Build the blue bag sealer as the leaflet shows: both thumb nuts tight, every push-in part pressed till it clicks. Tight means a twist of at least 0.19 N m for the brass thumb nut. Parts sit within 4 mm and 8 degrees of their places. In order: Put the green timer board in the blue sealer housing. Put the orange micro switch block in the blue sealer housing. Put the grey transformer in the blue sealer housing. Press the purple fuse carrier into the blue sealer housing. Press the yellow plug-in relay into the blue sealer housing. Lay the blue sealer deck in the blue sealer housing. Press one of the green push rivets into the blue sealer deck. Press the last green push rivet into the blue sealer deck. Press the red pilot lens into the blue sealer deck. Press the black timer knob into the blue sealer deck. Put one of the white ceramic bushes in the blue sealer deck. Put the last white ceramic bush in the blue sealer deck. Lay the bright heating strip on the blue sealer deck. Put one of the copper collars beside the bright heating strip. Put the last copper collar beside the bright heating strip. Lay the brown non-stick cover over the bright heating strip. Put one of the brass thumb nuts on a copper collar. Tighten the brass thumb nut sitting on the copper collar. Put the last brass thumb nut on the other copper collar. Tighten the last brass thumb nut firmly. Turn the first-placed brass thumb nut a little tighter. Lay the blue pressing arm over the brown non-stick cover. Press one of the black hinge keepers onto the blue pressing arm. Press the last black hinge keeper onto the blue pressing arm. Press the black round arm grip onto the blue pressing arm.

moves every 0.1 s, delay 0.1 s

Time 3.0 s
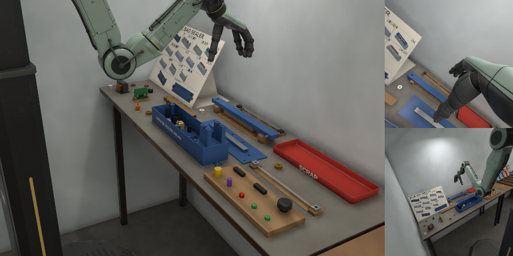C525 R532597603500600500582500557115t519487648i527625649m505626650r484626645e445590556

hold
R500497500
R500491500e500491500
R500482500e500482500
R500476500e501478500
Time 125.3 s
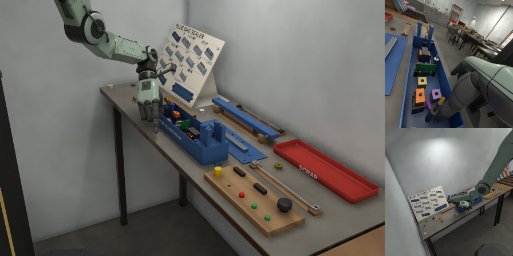C525 R472659593522596485490487401082t520486647i519623649m508552589r486548580e420568567

R501502499502501498500
R501502498502501498500
R501502498502500498500
R501501499502500498500t500501500
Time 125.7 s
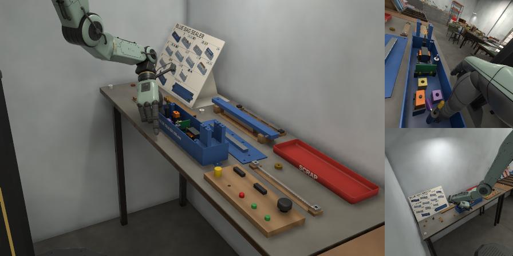C525 R473660593525596488489491401082t519486647i519623649m508552589r486548580e419569565

R501501499
R501501498501501500500
R501501498501501500500t501500500
R502500498501501500500t502500500
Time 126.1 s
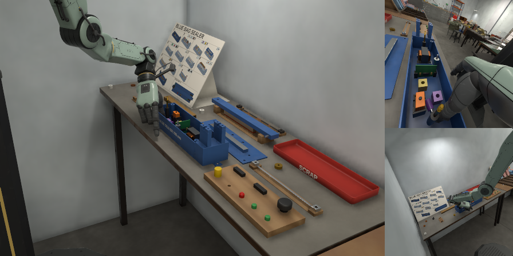C525 R473661592526596491489493401082t518487647i519623649m508552589r486548580e418570563

R502500498501501500500
R502500498t504500500
R502500498500502501500
R502500498
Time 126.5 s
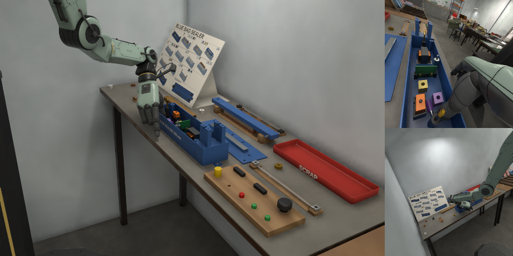C525 R474661591526596492488495401081t519488647i519623649m508552589r486548580e418570562

R502500499500501501500t502501500
R502500499501501502500t500501500
R502500498500501503500t498500500
R502500498500500503500t498498500
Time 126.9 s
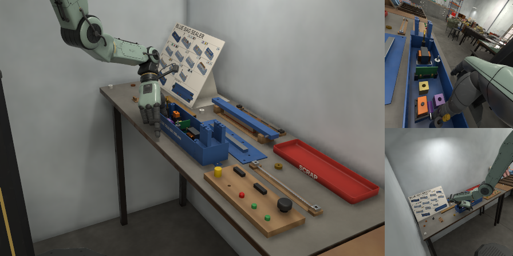C525 R475661591524597492486495401080t522489647i519623649m508552589r486548580e419570562

R502499499500500503500
R502499499500501504500
R502499499500501505500
R502499499500500504500
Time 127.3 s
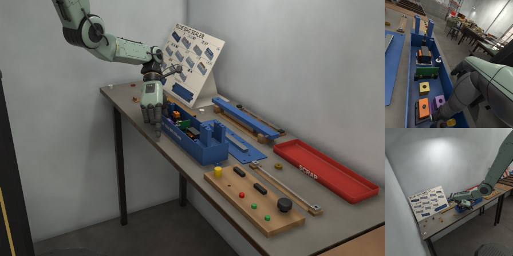C525 R475661590519598491485494401082t519487647i519623649m508552589r486548580e421569563

R502500499500500502500
hold
R500500500
Rt501501500
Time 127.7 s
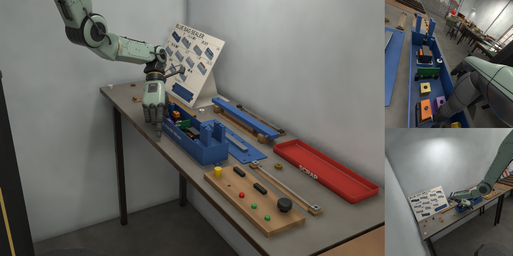C525 R476660590515599491485494401082t519487647i519623649m508552589r486548580e422569563

hold
Rt502501500
Rt501500500
hold
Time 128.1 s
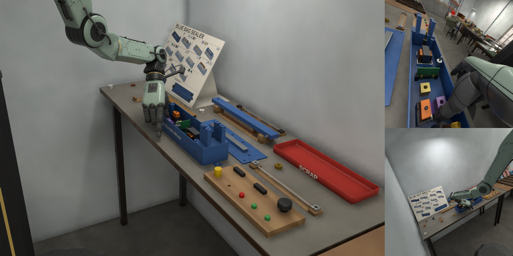C525 R476660590515599491485494401081t519488647i519623649m508552589r486548580e422569563

hold
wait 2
Rt501501500
Rt502503500
Rt502504501
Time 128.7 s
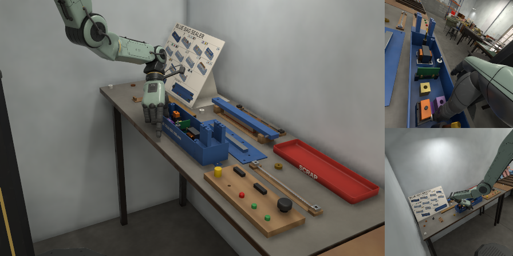C525 R476660590515599491485493401081t519488647i519623649m508552589r486548580e422569563

R500498500500501502500
R499496500501503503500t501504501
R499495500502504503500
R500496500503505504500t501502500
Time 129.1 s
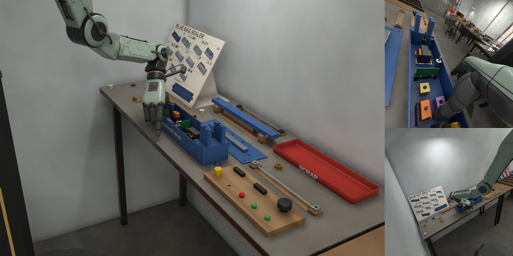C525 R475659590512599492483494402079t520490647i519623649m508552589r486548580e423568564

R500497501503506505500
R501499503503507506500
R503500503503507505500t502501501
R503500503503506504500t502501501
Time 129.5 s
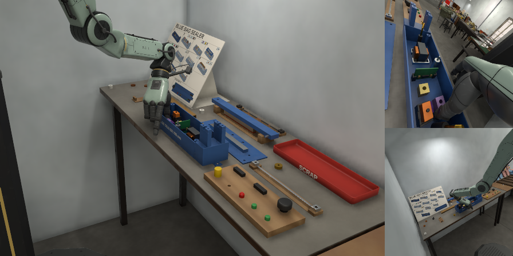C525 R475659591503600496474497403077t519491647i519623649m508552589r486548580e426568564

R502499501501503503500
R501499499499501501500
R500499499498500499500
R500499499497500498500t501501500
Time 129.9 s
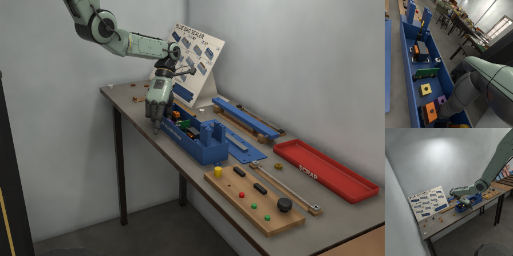C525 R476658591501600496471497404078t520491648i519623649m508552589r486548580e429566566

R501499499497499498500t501501500
R502499498497499499500
R502499498497500499500
R501499499497500498500
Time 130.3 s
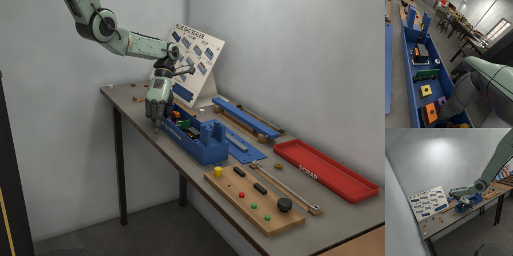C525 R476658591503600492472493404079t520490647i519623649m508552589r486548580e429566567

R501499499497500498500
R501499498497500499500
hold
hold
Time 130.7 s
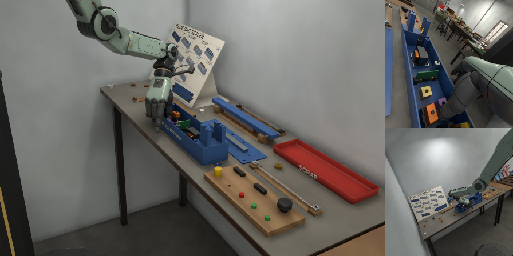C525 R477657591505599488472490404080t519489647i519623649m508552589r486548580e430565569

hold
Rt503502500
Rt504503500
hold
Rt504502501
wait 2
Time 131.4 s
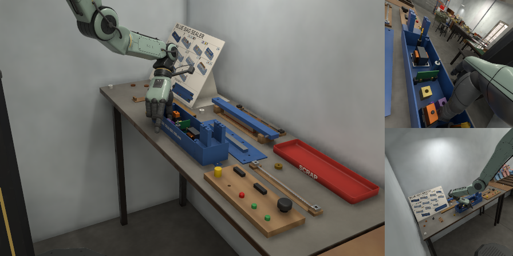C525 R477657590505599488472490404079t519489647i519623649m508552589r486548580e430564569

hold
hold
hold
hold
hold
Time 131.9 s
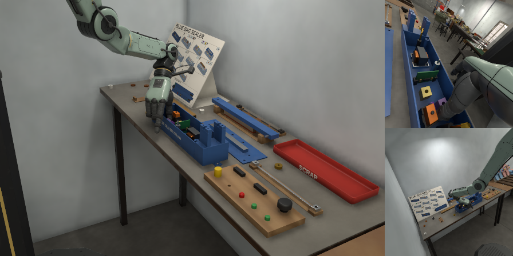C525 R477657590505599488472489404080t520489647i519623649m508552589r486548580e430565569

R500501500502501501500
R499502501505501502500
R499503501506502502500
R499503501506502502500
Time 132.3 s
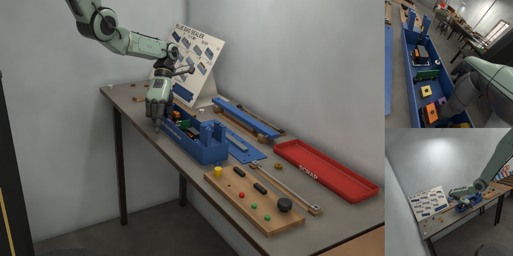C525 R476658591503600491472492404078t521491648i519623649m508552589r486548580e429565568

R499503501506502502500
R499503501506501503500
R499503502505501503500
R499503502504501502500t499499499
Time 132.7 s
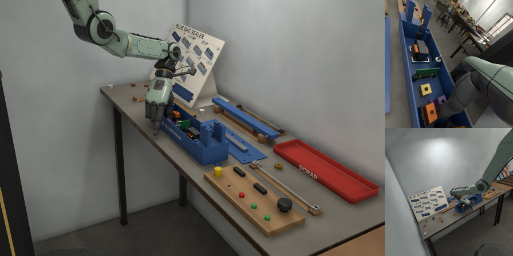C525 R476659591500600500470500405076t523492648i519623649m508552589r486548580e428567564

R499503501501501501500
R500503501499501501500t498499499
R500502501498500501500
R500502500497500500500
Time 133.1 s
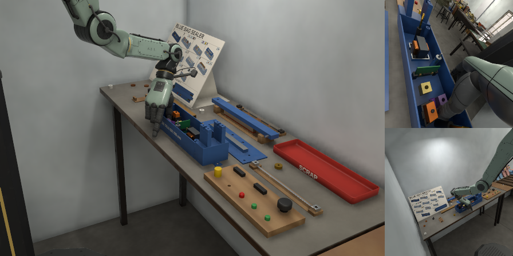C525 R475660592497600503468502405077t521492647i519623649m508552589r486548580e429567564

R500501499497500499500
R501500499497499499500
R501501499496499499500
R501500499496500498500
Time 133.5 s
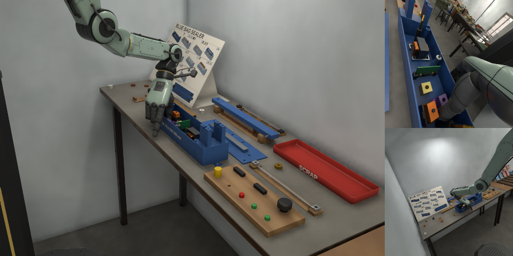C525 R476660592498600499469499405077t520491647i519623649m508552589r486548580e430566566

R500500498496500498500
R500501498496499499500
R501500498496499499500
R501500498496500499500t503501500
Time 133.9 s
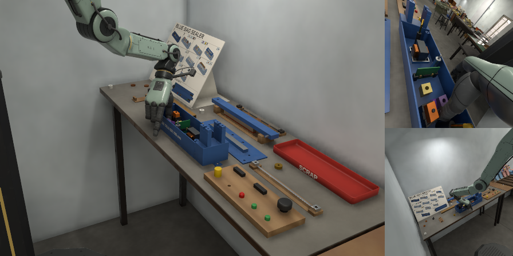C525 R476660592501600495470496405078t518491647i519623649m508552589r486548580e430565567

R501501498496500498500
R501501497496500498500t504501500
hold
R500501498t505501501
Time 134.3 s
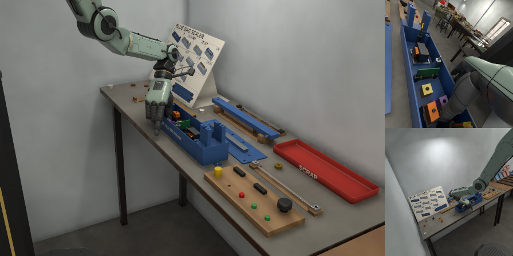C525 R476659591504600491471493405078t518491646i519623649m508552589r486548580e430565569

hold
Rt505501501
hold
hold
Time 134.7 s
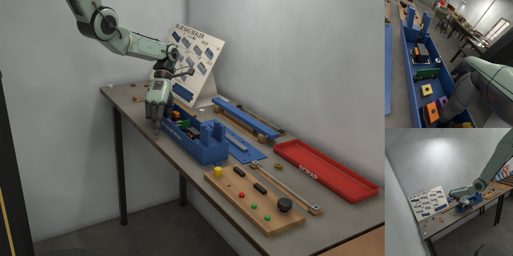C525 R476659591504599491471493405079t518490647i519623649m508552589r486548580e430565569

hold
hold
Rt505501500
hold
hold
hold
Rt505501501
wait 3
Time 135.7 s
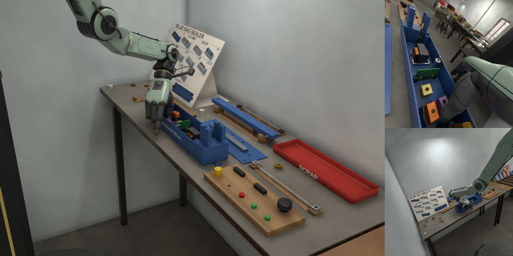C525 R476659591504599491471493405079t518489647i519623649m508552589r486548580e430565569

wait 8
Rt505501500
Rt505502500
Rt505502501
hold
hold
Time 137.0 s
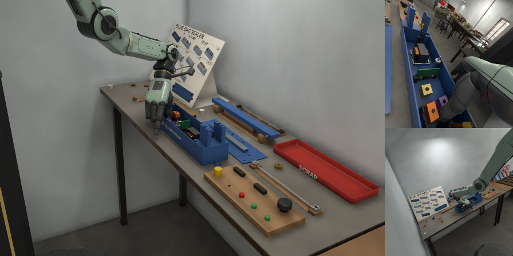C525 R476659591504599491471493405079t519490647i519623649m508552589r486548580e430565569

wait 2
Rt505502500
Rt505501500
R499501499500502501500
R499499499501502501500t505502501
R499499499502502501500
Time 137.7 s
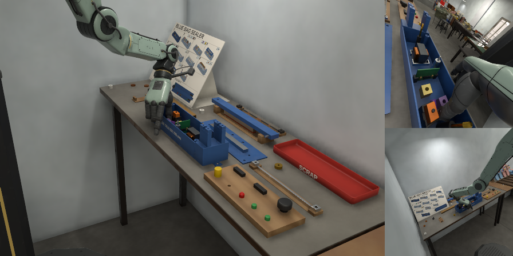C525 R476659591504600492471493405078t519490647i519623649m508552589r486548580e430565568

R498499500502503500500
R498500501503503500500
R499501501504502501500
R499501500504502501500
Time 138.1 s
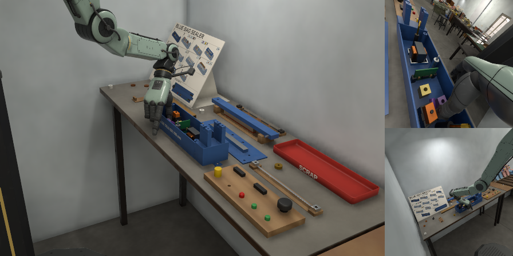C525 R475659591503600495468496405078t522491648i519623649m508552589r486548580e429566566

R498502500504503501500
R498502501505503501500t501500499
R499501501504502500500
Rt500499500
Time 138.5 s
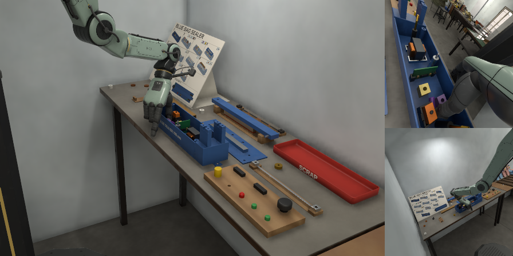C525 R474660592501600502464502407076t523492648i519623649m508552589r486548580e428567563

Rt502500501
Rt501500501
Rt501500500
hold
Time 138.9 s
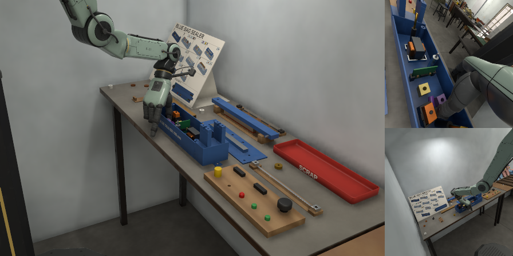C525 R474660592502600503464504407076t523493648i519623649m508552589r486548580e427568563

Rt500499499
hold
hold
Rt501499500
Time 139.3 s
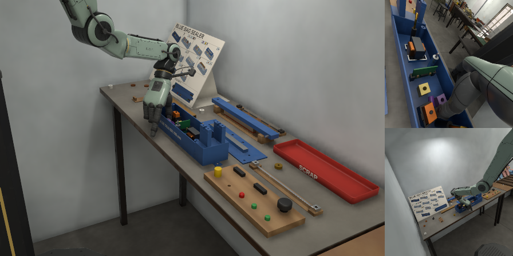C525 R474660592502600503464504407076t523492647i519623649m508552589r486548580e427568563

hold
hold
hold
hold
hold
hold
Rt500499500
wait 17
R500498500
R500496500499500500500
R500495500499499500500
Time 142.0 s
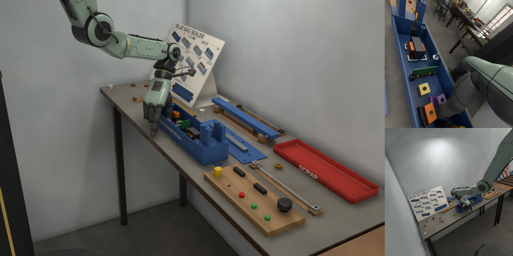C525 R474660592502600503464504407077t522492648i519623649m508552589r486548580e427568563

R500495500499499500500
R500495499
R500495499498500500500t498497500
R500496500t497496500
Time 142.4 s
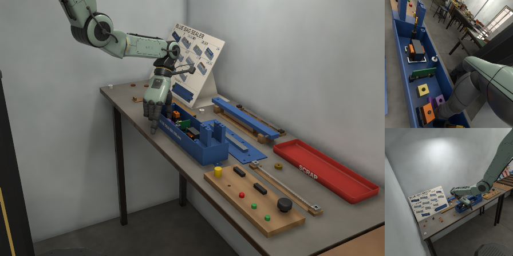C525 R474657592502600502464502407077t523491648i519623649m508552589r486548580e427568562

R501496501499499500500t497496500
R500497500
hold
hold
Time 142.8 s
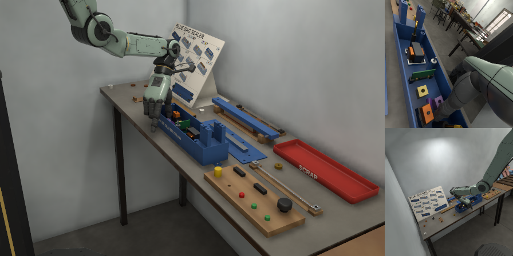C525 R474656592502600500465500406080t520489648i519623649m508552589r486548580e427568563

Rt498497499
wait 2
R500502501t497496498
R500505502
R499506502
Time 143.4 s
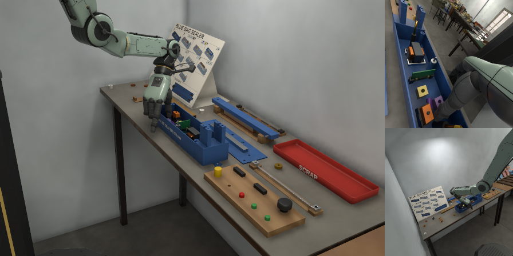C525 R474656592502600500465500406080t520489648i519623649m508552589r486548580e427568563

R499506502t497495498
R499506502
R499506503499499500500t496494498
R499506503497499500500
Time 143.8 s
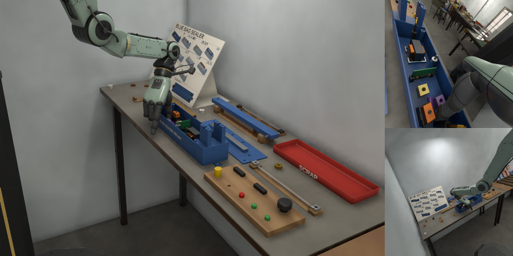C525 R474658592502600500465501406080t521489648i519623649m508552589r486548580e428567564

R499505503t496493497
R500505503497499500500t495494497
R500505503t495494497
R499503503498499501500t493497498
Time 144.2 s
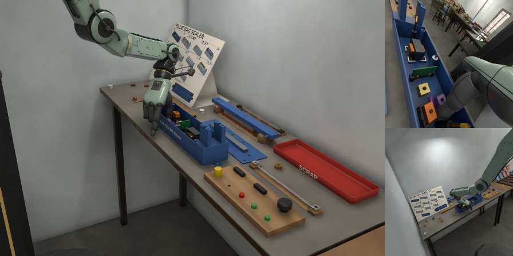C525 R474660592503600497465498406080t521489647i519623649m508552589r486548580e429566566

Rt493498499
R499502502t493500500
Rt494500500
Rt495502500
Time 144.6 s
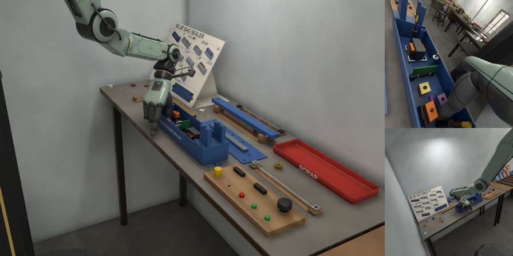C525 R474660592502600497464498407078t521491648i519623649m508552589r486548580e430566567

R499500501499499500500
hold
hold
Rt499498499
Rt500498499
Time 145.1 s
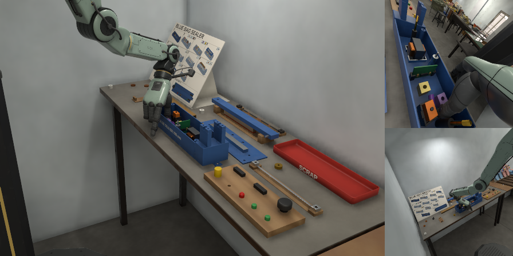C525 R474661593502600496465497406074t517495648i519623649m508552589r486548580e430565568

hold
Rt501497500
hold
Rt501497499
R501500500498499499500t501498499
R502499500497499498500t501498499
R502499500497499498500t501498500
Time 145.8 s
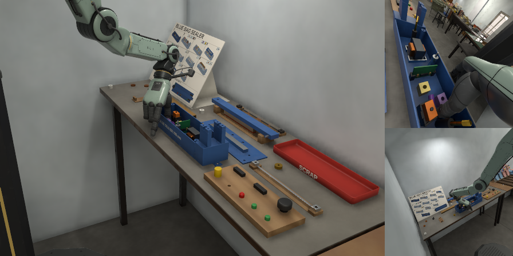C525 R474661592503600495466496406074t519495648i519623649m508552589r486548580e430565568

R502499500498498499500t502498500
R501499500498498499500
R501499500497499499500t502499500
R501499499497499498500t501499500
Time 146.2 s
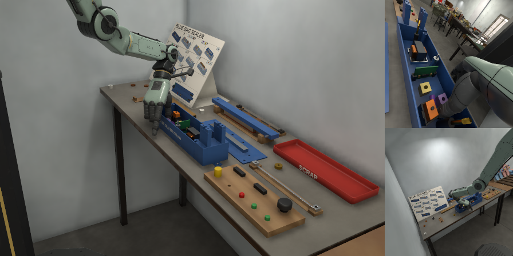C525 R475660592505600492468494406076t520493648i519623649m508552589r486548580e430564569

R502499499498498498500
R501500499498499499500t499497500
R501499499498499499500t499497499
R502499499498498499500t499496499
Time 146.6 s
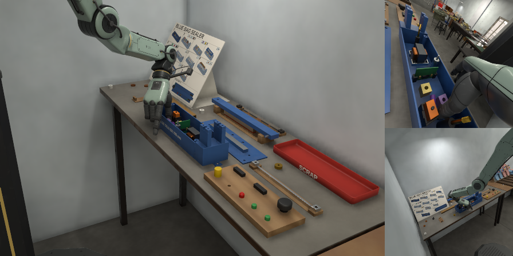C525 R476660592507599488470491405078t521491648i519623649m508552589r486548580e431564571

R501500499498499499500t500498499
R501500500498499499500t501500500
R502499500498499499500t502502500
R502499499498499499500
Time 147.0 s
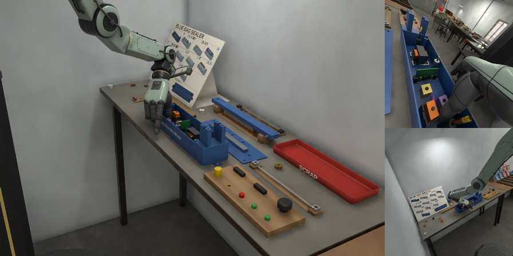C525 R476660591509598485472488405079t519489647i519623649m508552589r486548580e431563572

R501499499498499499500
R501499499499499499500t502502501
R501499499499499499500t502501501
R501500499
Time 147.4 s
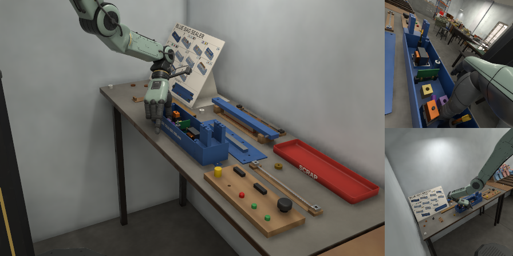C525 R477659591511598483473487405078t519491647i519623649m508552589r486548580e431563573

hold
Rt503502500
hold
Rt503501500
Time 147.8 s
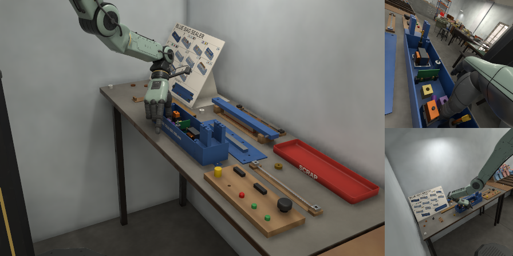C525 R477659591512598483474486404078t519490648i519623649m508552589r486548580e431563573

hold
Rt503501501
hold
hold
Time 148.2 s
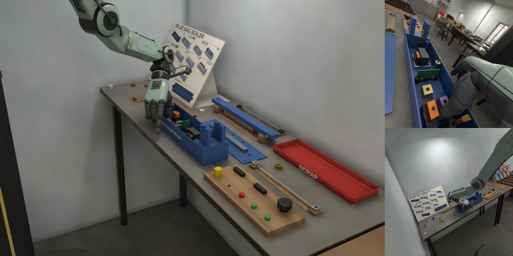C525 R477659591512598483474486404078t519490647i519623649m508552589r486548580e431563573

Rt504501500
hold
hold
hold
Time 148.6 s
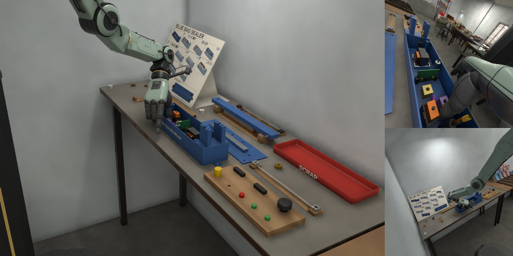C525 R477659591511598483474486404078t520490647i519623649m508552589r486548580e431563573

hold
hold
hold
hold
hold
Rt504501500
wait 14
R500497499502501502500
R499494499504501504500t504501500
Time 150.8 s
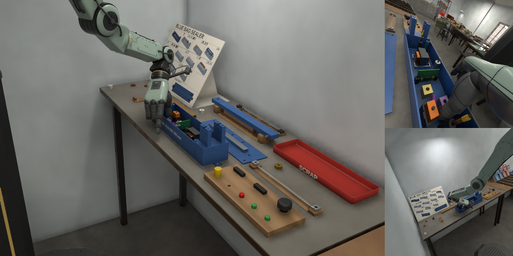C525 R477659591512598483474486404078t520491647i519623649m508552589r486548580e430563573

R499490498506500504500
R500487497507498503500
R500484495507496503500
R501482495506495503500t500500501
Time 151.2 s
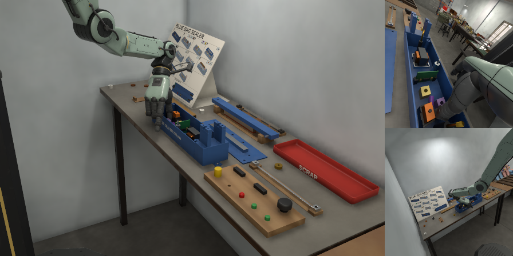C525 R477655591506599491476492403078t523491647i519623649m508552589r486548580e427567566

R502482495505494503500t497497501
R503482496504492503500t496508502i500498501
R503484497503489502500t497513501i500494501
R503488499502487501500t498514500i500491501
